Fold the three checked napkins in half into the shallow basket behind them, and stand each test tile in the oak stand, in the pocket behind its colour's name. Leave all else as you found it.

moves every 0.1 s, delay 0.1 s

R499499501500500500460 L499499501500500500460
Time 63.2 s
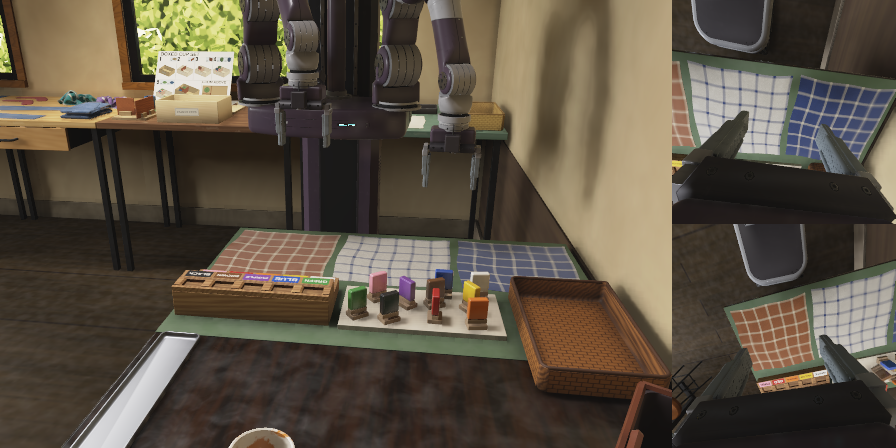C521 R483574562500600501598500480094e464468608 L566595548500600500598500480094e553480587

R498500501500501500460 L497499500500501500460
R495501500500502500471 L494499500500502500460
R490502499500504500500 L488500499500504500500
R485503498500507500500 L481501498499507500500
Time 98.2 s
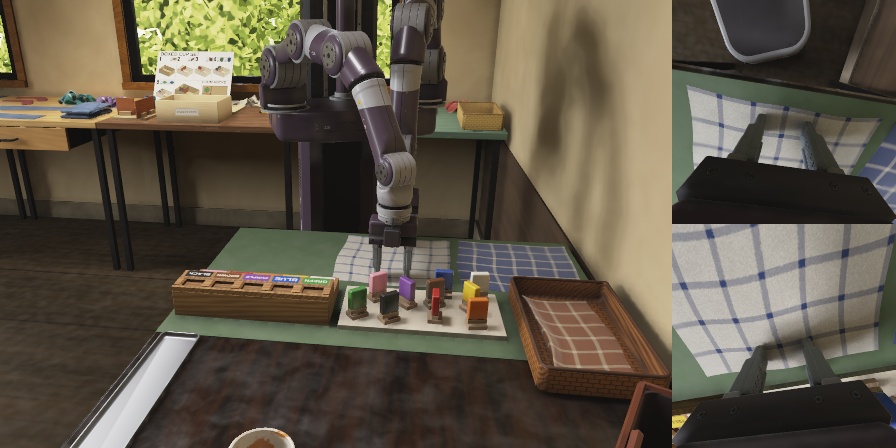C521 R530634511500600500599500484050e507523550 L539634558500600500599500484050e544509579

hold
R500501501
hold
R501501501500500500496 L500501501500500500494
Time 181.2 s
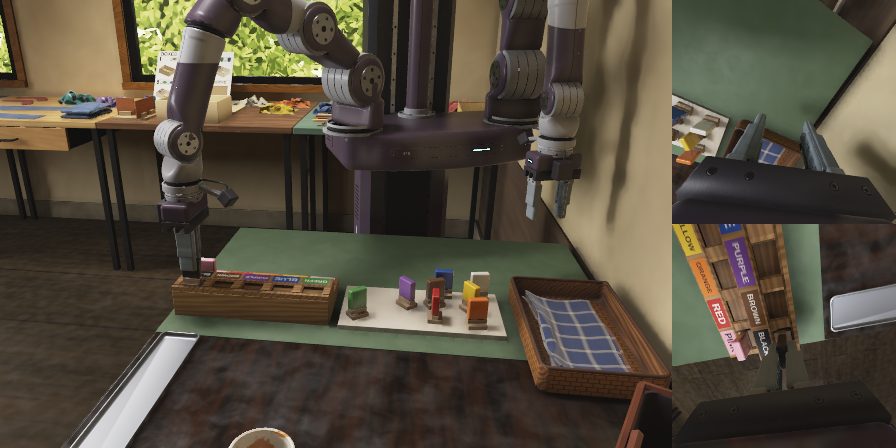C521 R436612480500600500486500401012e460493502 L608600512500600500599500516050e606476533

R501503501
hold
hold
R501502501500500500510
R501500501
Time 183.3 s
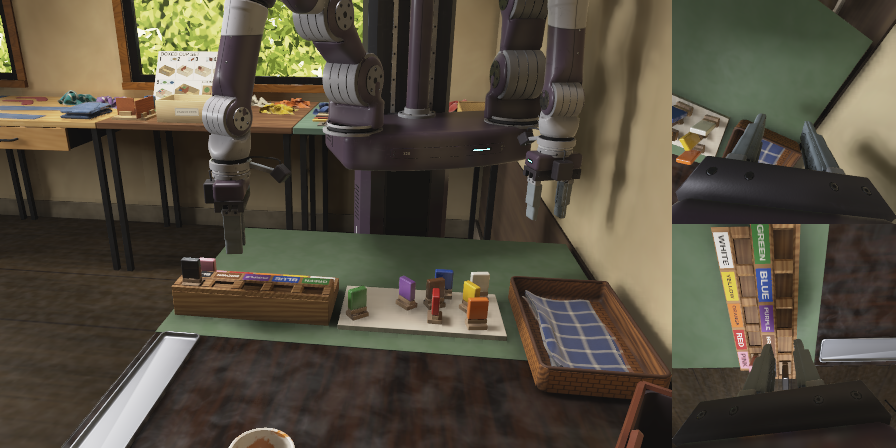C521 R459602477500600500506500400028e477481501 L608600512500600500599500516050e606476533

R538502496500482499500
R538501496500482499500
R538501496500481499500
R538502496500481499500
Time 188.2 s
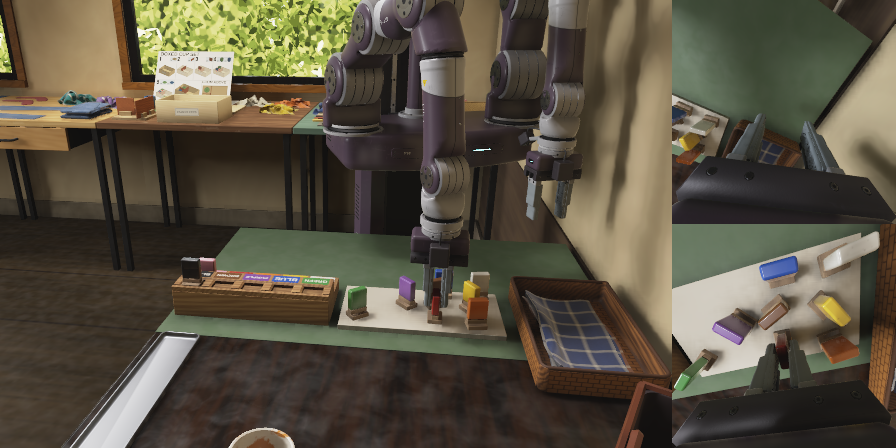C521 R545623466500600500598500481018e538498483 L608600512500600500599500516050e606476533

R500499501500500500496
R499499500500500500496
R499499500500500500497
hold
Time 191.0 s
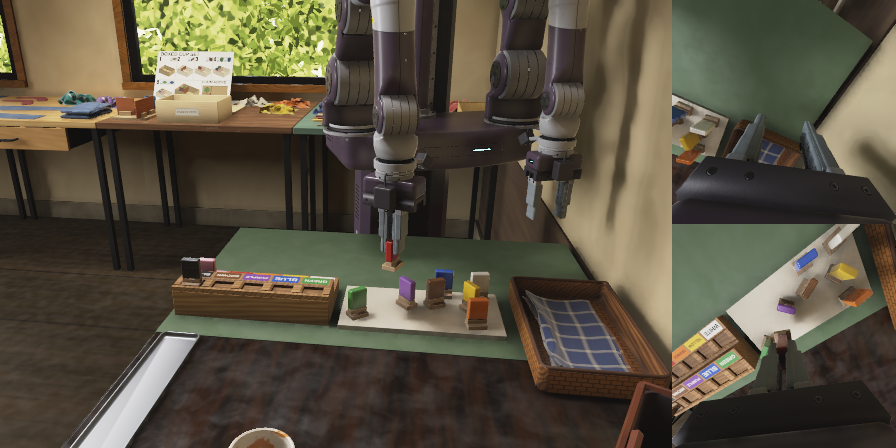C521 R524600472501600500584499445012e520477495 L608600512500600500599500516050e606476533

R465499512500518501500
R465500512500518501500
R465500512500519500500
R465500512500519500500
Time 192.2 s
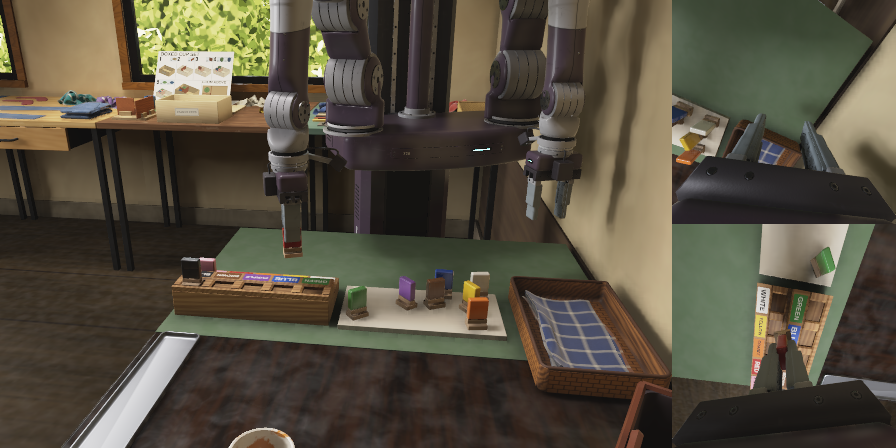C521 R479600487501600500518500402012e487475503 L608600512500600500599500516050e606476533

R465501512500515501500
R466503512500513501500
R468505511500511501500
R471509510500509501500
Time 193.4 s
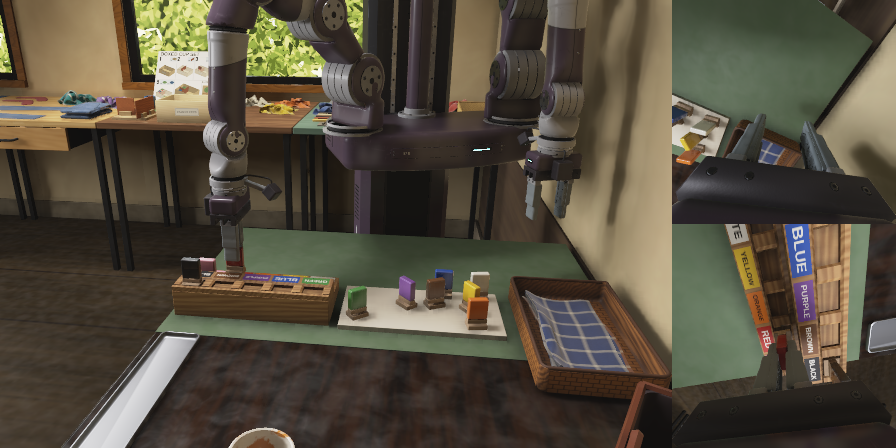C521 R452615495500600500486500401012e464489506 L608600512500600500599500516050e606476533

hold
hold
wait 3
R502498501
hold
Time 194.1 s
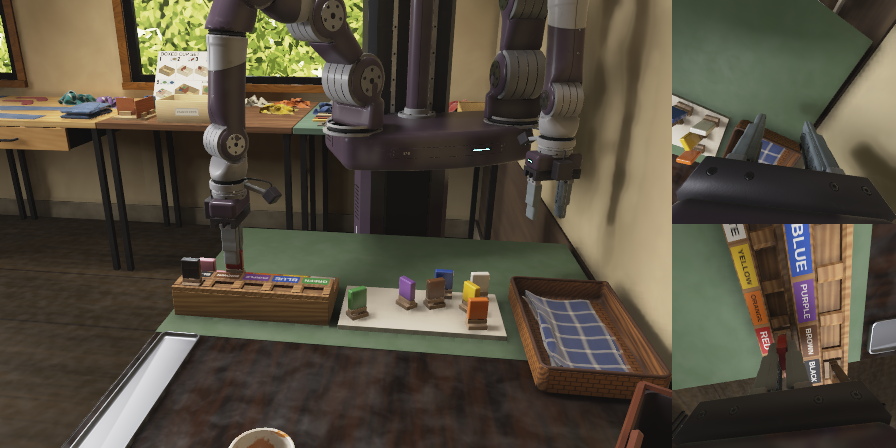C521 R452616495500600500486500401012e464490505 L608600512500600500599500516050e606476533

hold
R501499501
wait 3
R500500501
R500501501
R500503500
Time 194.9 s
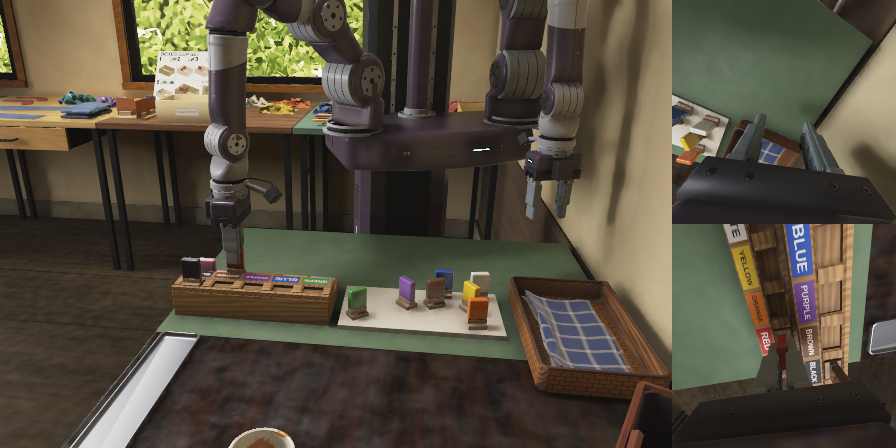C521 R453616495500600500486500401012e464490505 L608600512500600500599500516050e606476533

R500505500
R500506500
R500506500
R501506501
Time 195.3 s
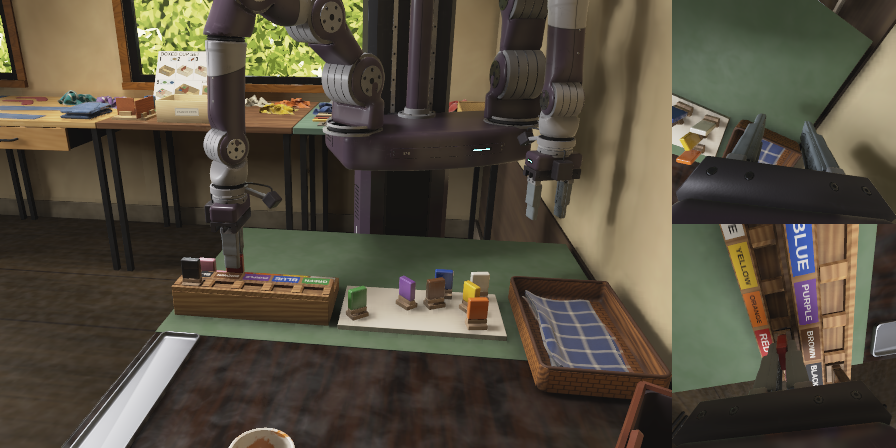C521 R452618495500600500486500401012e463492504 L608600512500600500599500516050e606476533

R501505501500500500500
R502503501
hold
hold
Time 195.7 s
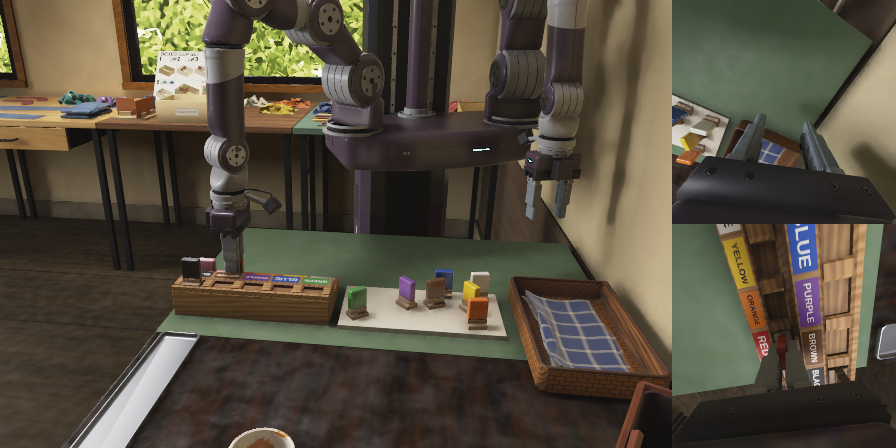C521 R452621495500600500486500401012e462494503 L608600512500600500599500516050e606476533

R501501501
R501502501
hold
hold
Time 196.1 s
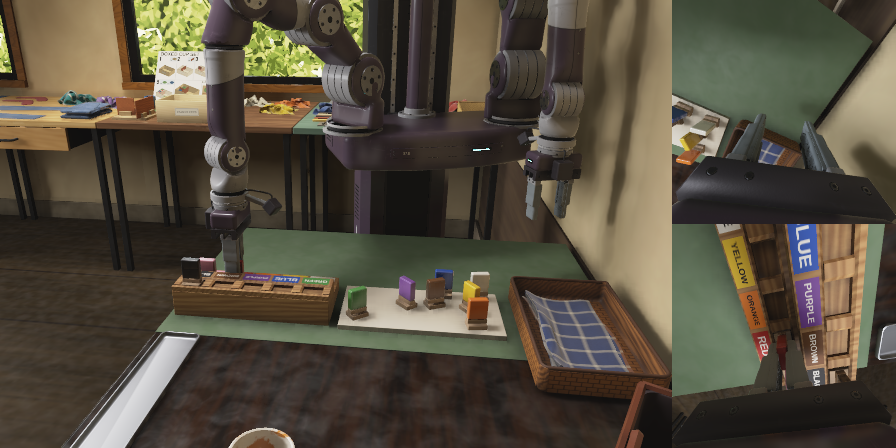C521 R452621495500600500486500401012e462495503 L608600512500600500599500516050e606476533

R501500500500500500510
hold
R501499500
R501497501
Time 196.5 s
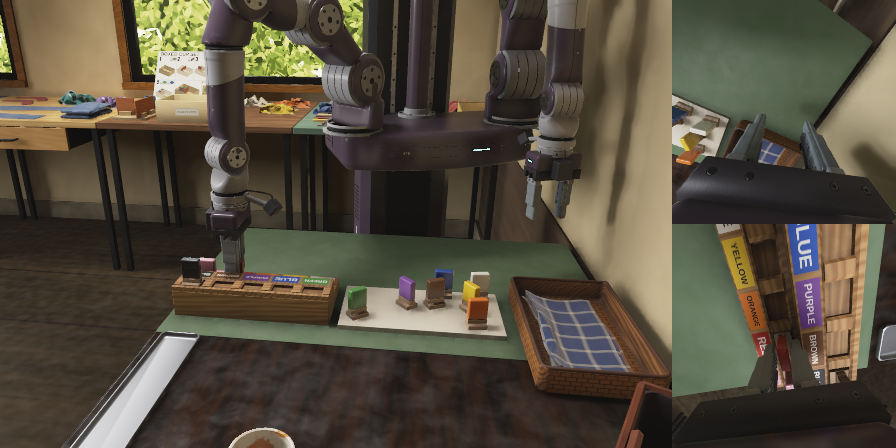C521 R452621495500600500486500401022e462495503 L608600512500600500599500516050e606476533

R501494501
R501490501500500500504
R501481501
R503474500
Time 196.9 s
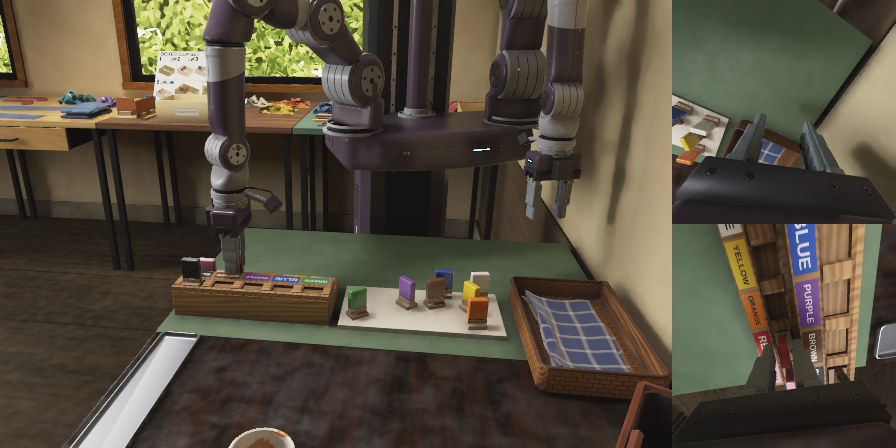C521 R453619495500600500486500401026e462493504 L608600512500600500599500516050e606476533

R511471499
R521472497500499499500
R533482495500497499500
R542492494500495500500
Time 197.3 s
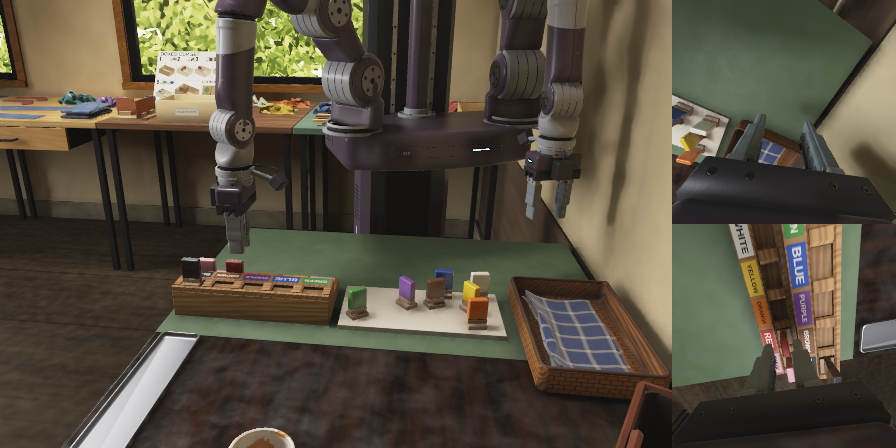C521 R457608494500600499486499401026e470483507 L608600512500600500599500516050e606476533

R546498493500494500500
R546500493500494499500
R546499492501493499500
R546499492501493500500
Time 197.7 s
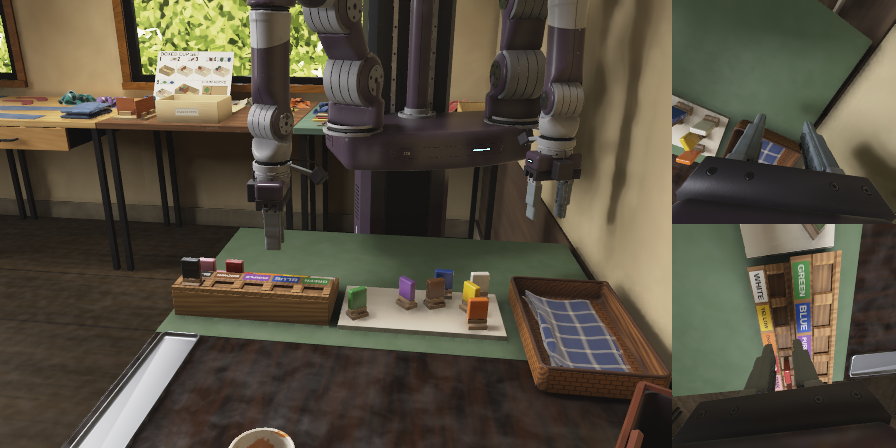C521 R475606491500600499494499400026e482480502 L608600512500600500599500516050e606476533

R546499492500493500500
R546498492500492500500
R546497491500492499500
R546497490500492499500
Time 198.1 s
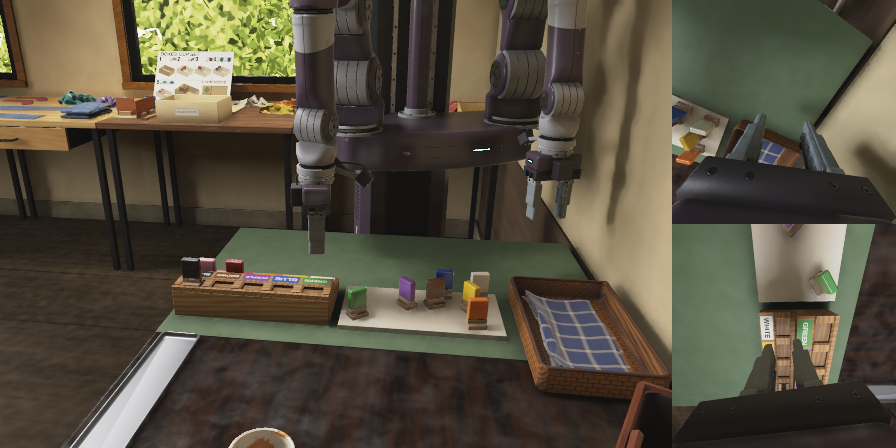C521 R492607489499600500504500400026e497480495 L608600512500600500599500516050e606476533

R545497490500492499500
R546497490500492499500
R547497491500492499500
R547498491500493499500e536500506
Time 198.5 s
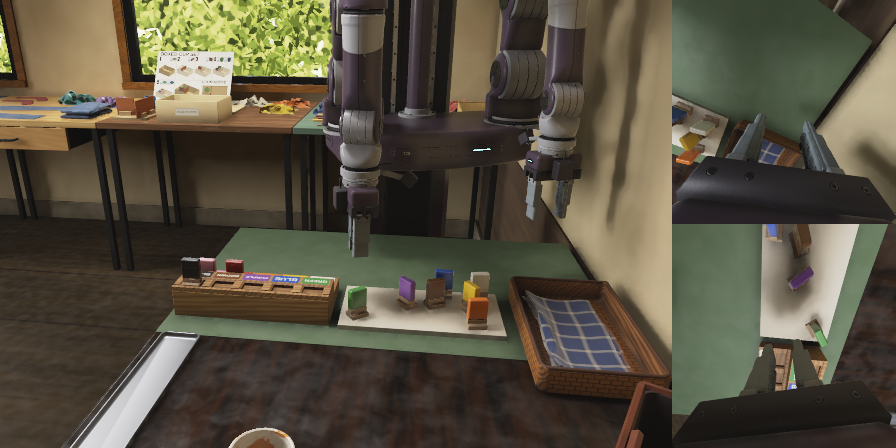C521 R514607485499600500517500401026e514480492 L608600512500600500599500516050e606476533

R546498490500494499500
R544498490499494500500
R541501492499495500500
R537505494500496499500
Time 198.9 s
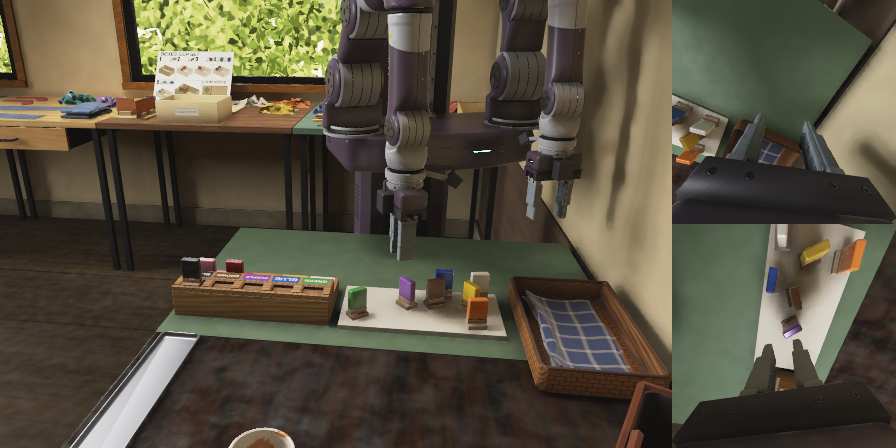C521 R531607482500600500525501403026e529481494 L608600512500600500599500516050e606476534

R530510497500497499500
R522512498
R512511499
R504509500
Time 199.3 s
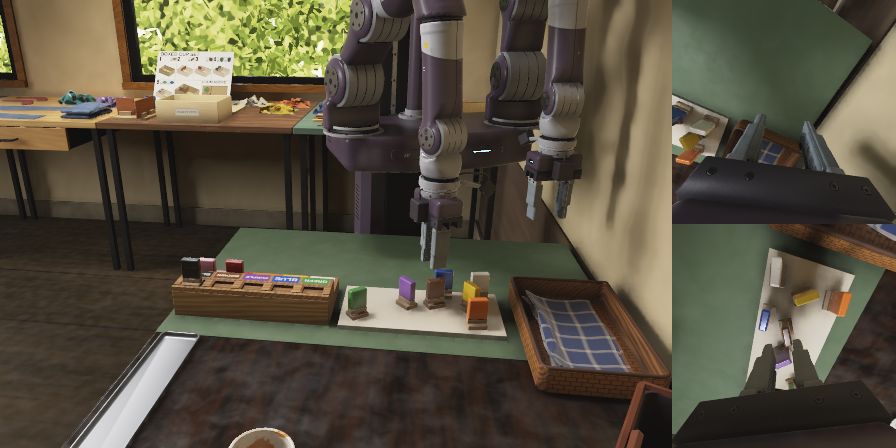C521 R546611479499600500531500405026e539485494 L608600512500600500599500516050e606476534

R501505501
hold
hold
hold
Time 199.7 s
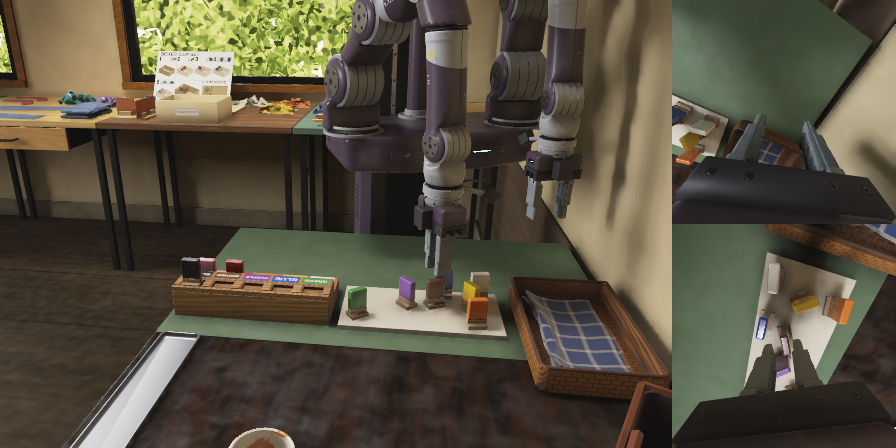C521 R547613479500600500531500405026e540488493 L608600512500600500599500516050e606476534

hold
hold
R499500500
hold
hold
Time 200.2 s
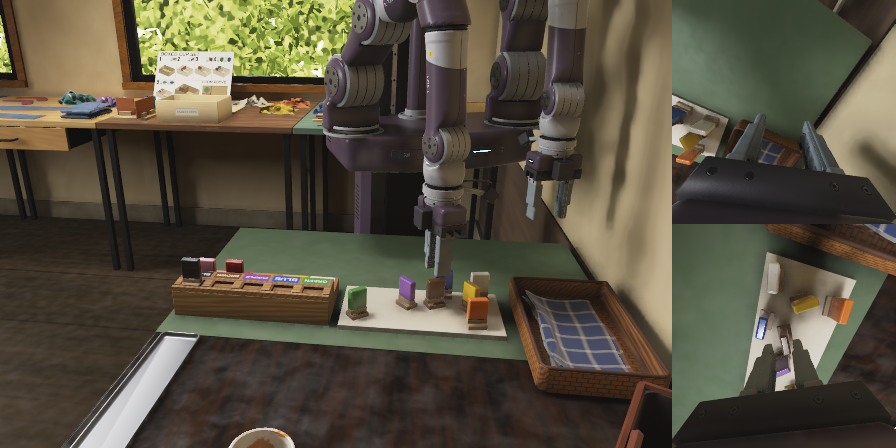C521 R547613479500600500531500405026e540488493 L608600512500600500599500516050e606476534

R499499501
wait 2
R500500500
R500502500
R499505499
R499508499
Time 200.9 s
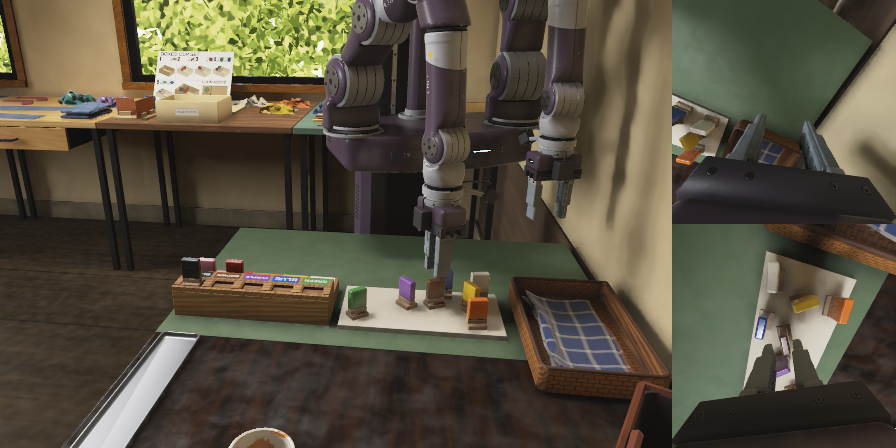C521 R547614479500600500531500405026e540488492 L608600512500600500599500516050e606476534

R499510500
R499511501
R500512501
R500512501
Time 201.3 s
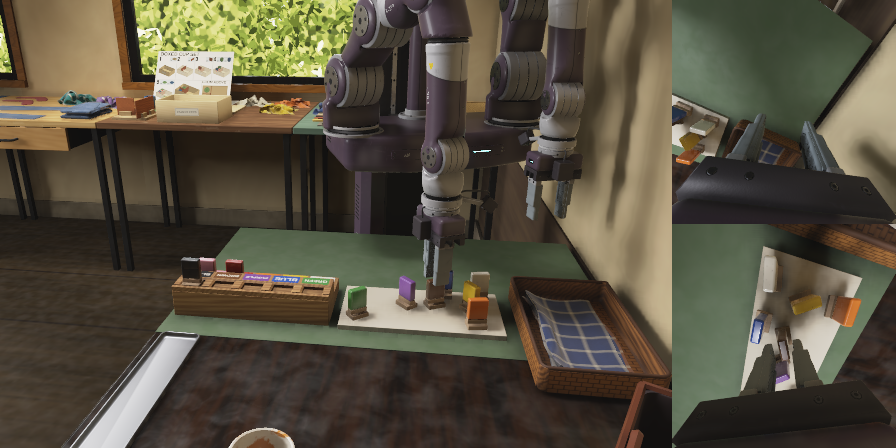C521 R547619479500600500531500405026e541492490 L608600512500600500599500516050e606476534

R499509500
R499505500
R500502501
R500500501
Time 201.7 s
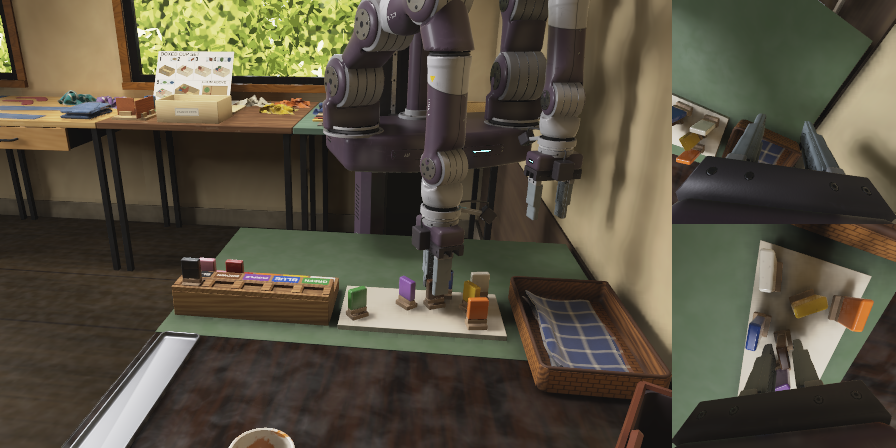C521 R547623478500600500531500405026e542496488 L608600512500600500599500516050e606476534

hold
hold
R500499501500500500496
hold
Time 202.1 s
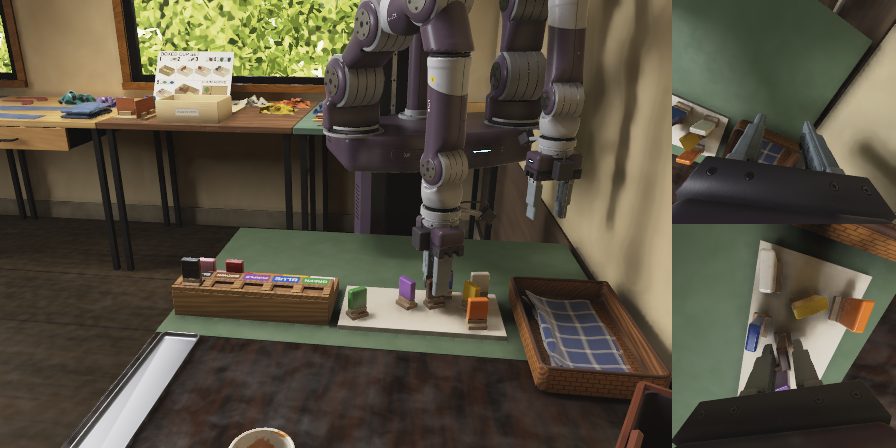C521 R547623479500600500531500405026e542496488 L608600512500600500599500516050e606476534

R500499501500500500496
hold
R499500501500500500496
hold
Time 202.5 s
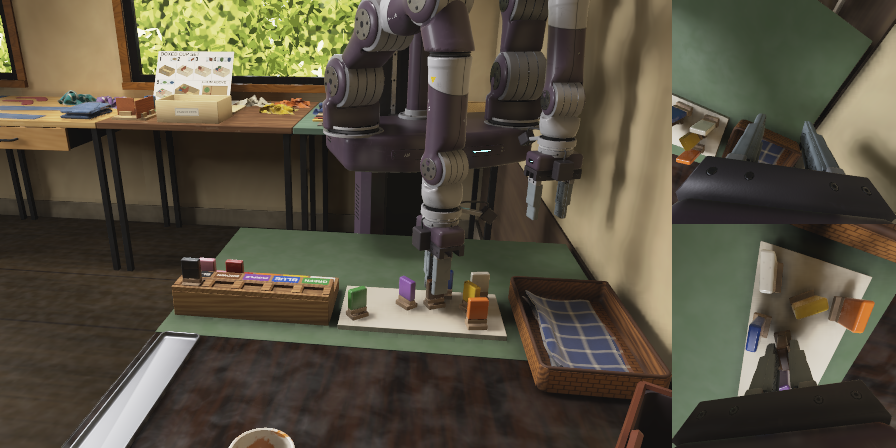C521 R547623479500600500531500405018e542496488 L608600512500600500599500516050e606476534

R500499500500499500496
R500499500
R500499501500500500497
R499499501
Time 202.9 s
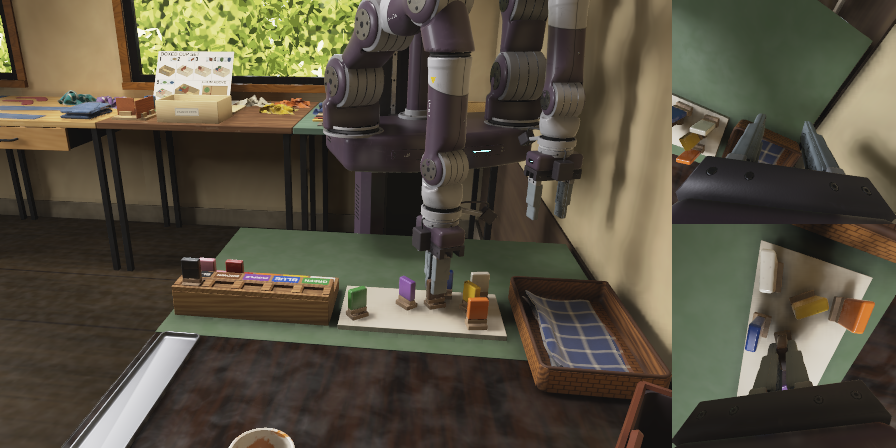C521 R547623479500600500531500405012e542496488 L608600512500600500599500516050e606476534

R499499501499500500497
R500499501499500500497
R500499500500500500497
R500499500500500500497
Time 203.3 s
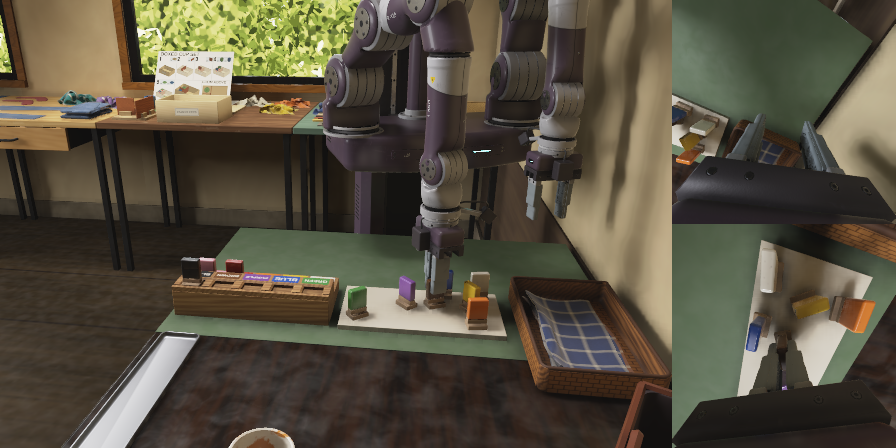C521 R547623479500600500531500405012e542496488 L608600512500600500599500516050e606476534

R500499501500500500497
R500499501500500500497
R499495501500500500497
R499490501500500500497
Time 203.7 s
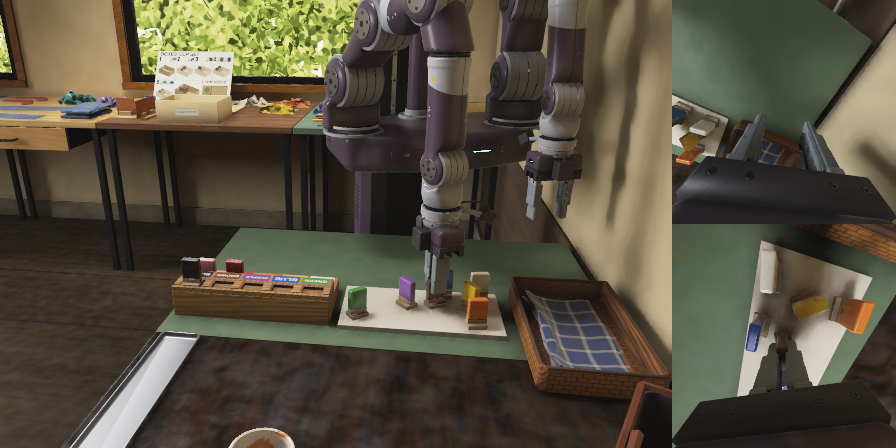C521 R547623479500600500531500405012e542496488 L608600512500600500599500516050e606476534

R499483501500500500497
R499475501500500500497
R499467500500501500497
R496464501500501500497
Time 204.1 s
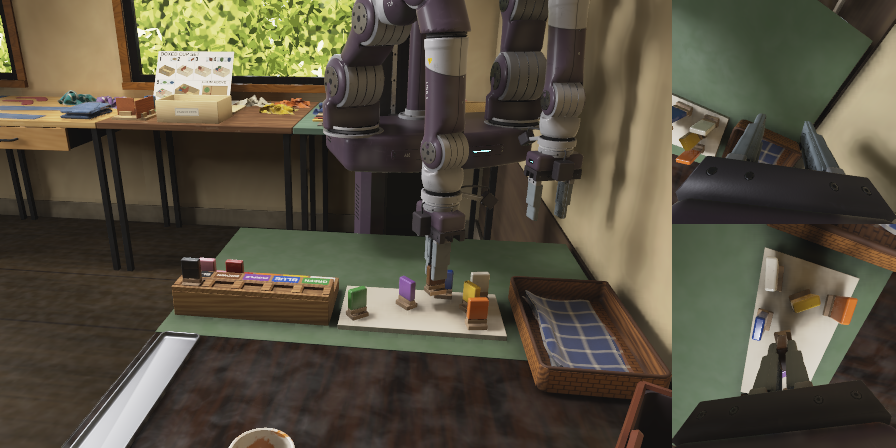C521 R547614479500600500531500405012e540490491 L608600512500600500599500516050e606476534

R485466501500502500497
R474471500500504500497
R463483500501506500497
R456494500501506500497
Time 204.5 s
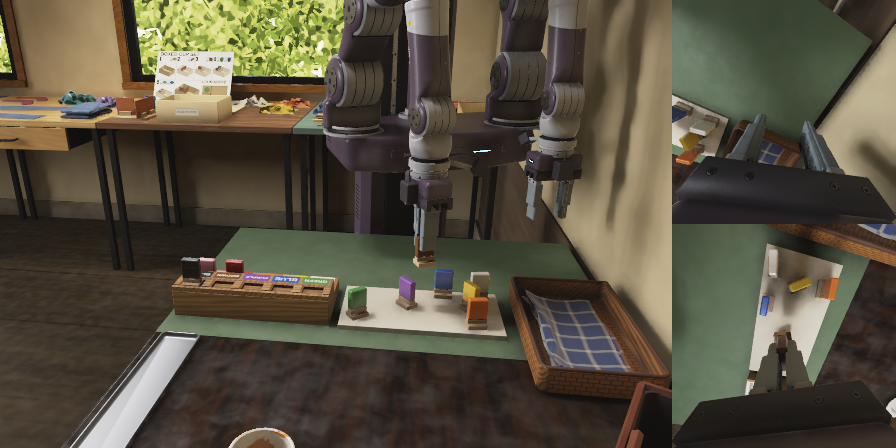C521 R539601478501600499527499404012e532478499 L608600512500600500599500516050e606476533

R453498500500507501505
R453499501500507501500
R453500501500507501500
R453500501500508501500
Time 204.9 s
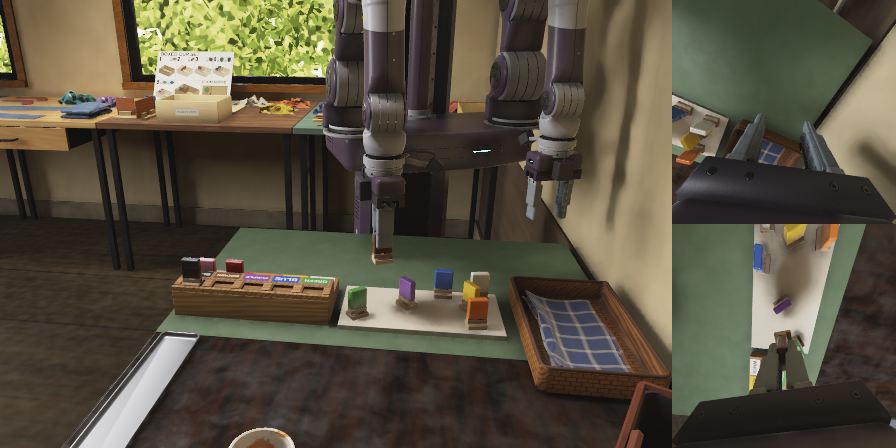C521 R520600478501600500517500401012e518476498 L608600512500600500599500516050e606476533

R453500501500508501500
R453500501500508501500
R453500501500508502500
R452500501500508502500
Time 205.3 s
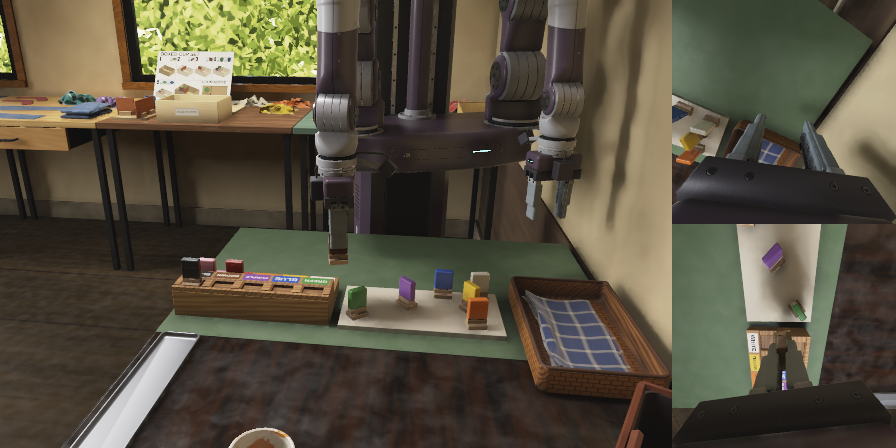C521 R502600478502600500507500400012e504476498 L608600512500600500599500516050e606476534

R452500501500507501500
R453500501500507501500
R453500500500507501500
R453500501500507501500
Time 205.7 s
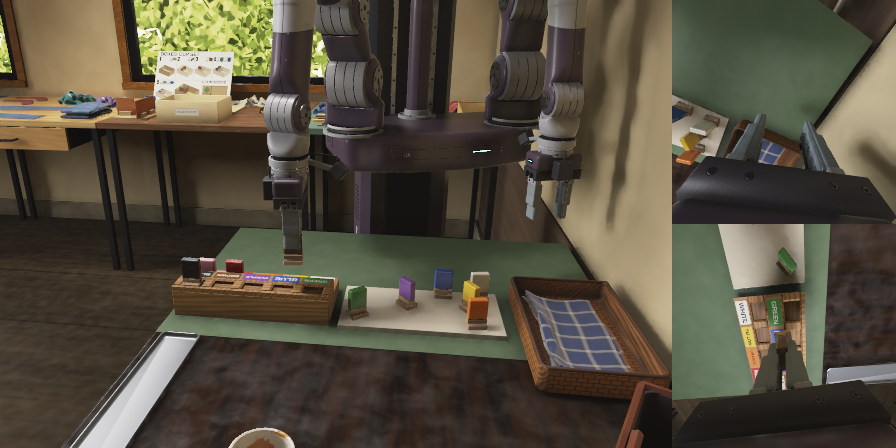C521 R482600478501600500496500400012e491477500 L608600512500600500599500516050e606476534

R454500501500506501500
R456501501500505502500
R460504501
R465506501500502501500
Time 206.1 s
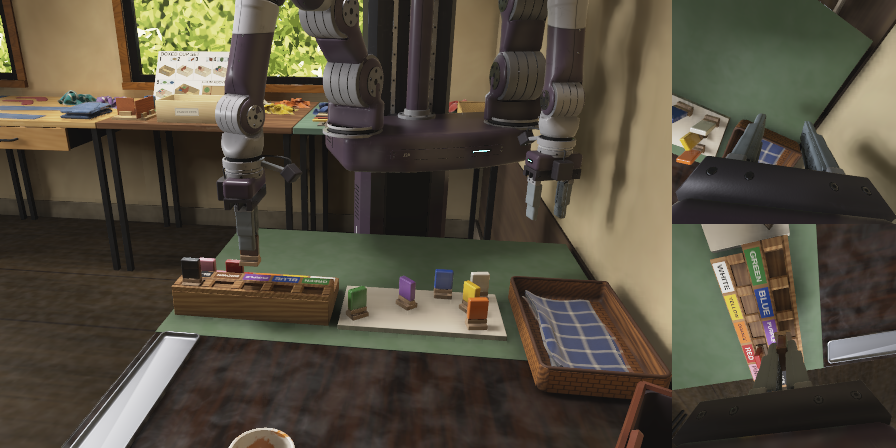C521 R461601478501600499486500401012e479480502 L608600512500600500599500516050e606476534

R473510500
R482513500
R491512501
R497508501
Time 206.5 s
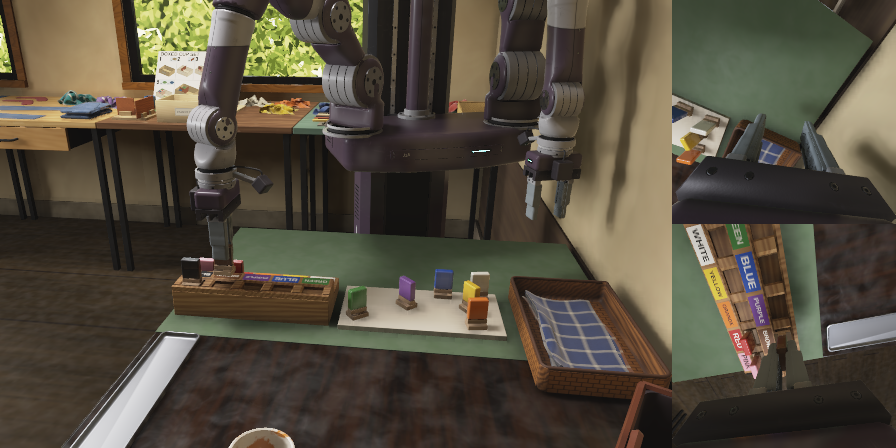C521 R451605478501600500485500401012e471485501 L608600512500600500599500516050e606476534

R500504501
hold
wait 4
R501498501
R502498501
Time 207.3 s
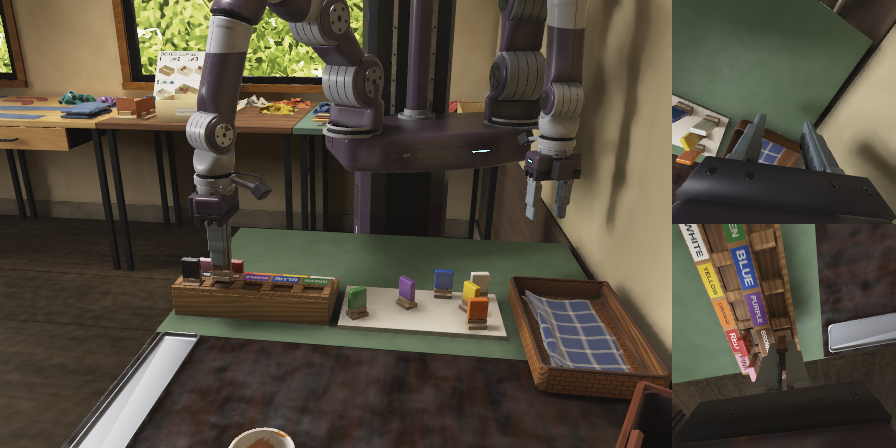C521 R450608478500600500485500401012e470488501 L608600512500600500599500516050e606476534

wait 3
R500499501
hold
R500501501
R500503501
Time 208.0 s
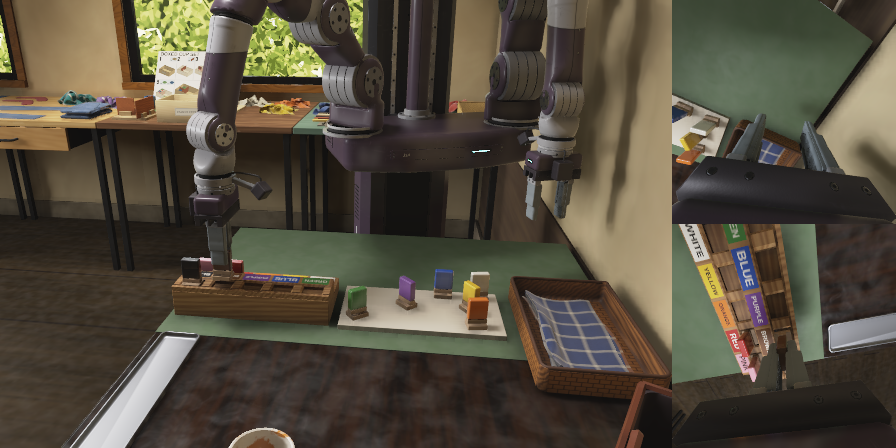C521 R450608478500600500485500401012e470487501 L608600512500600500599500516050e606476534

R500504501
R501505501
R501507501
R501507501
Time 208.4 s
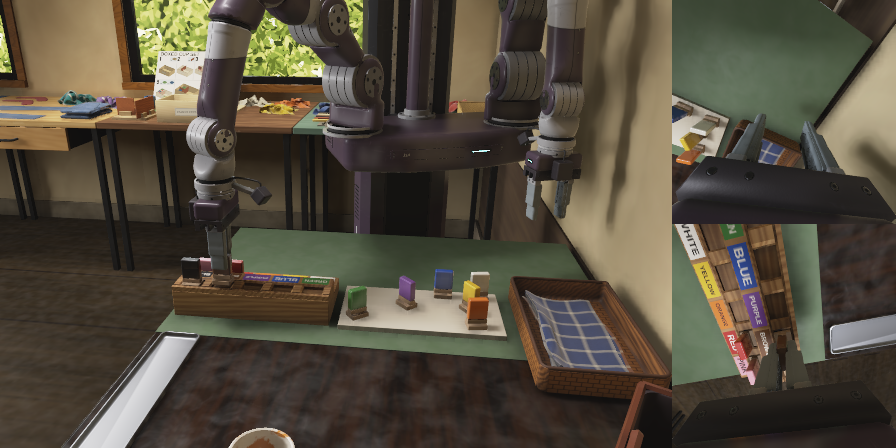C521 R450611478500600500485500401012e469489500 L608600512500600500599500516050e606476534

R501504501
R501503501
hold
hold
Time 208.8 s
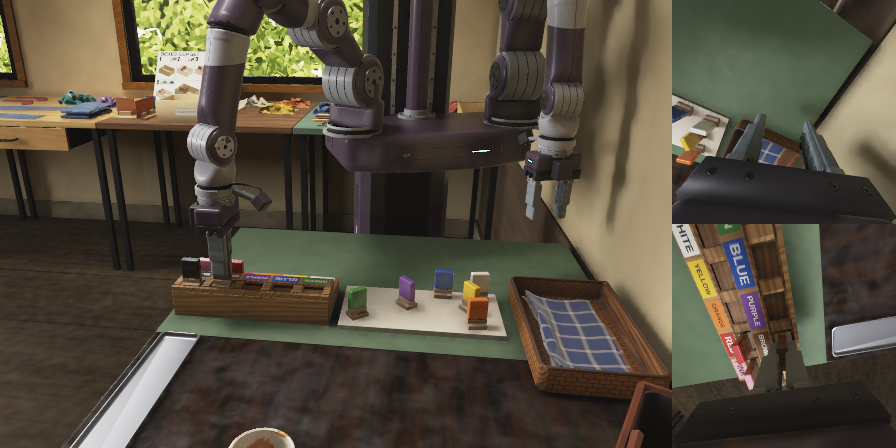C521 R450613478500600500485500401012e468491499 L608600512500600500599500516050e606476534

hold
R501500501
R501501501
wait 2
R501500501500500500510
R501499501
hold
